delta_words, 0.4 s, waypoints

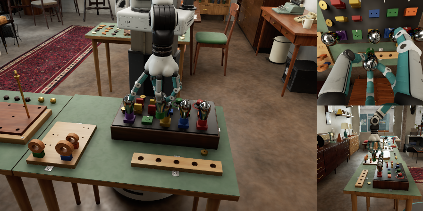R 19 410 723, 1 100 0, 45 0 -89, 36, tips 0 -25 145, 89 -29 145, 16 22 146, -15 21 146, -93 -30 144. Base. Camera 633, 2 53 85, 100 -3 0

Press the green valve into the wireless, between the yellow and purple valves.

R left 40 up 5 away 34 ccw 15 close 15t500528482i501500500m484477484r516477484l502501501
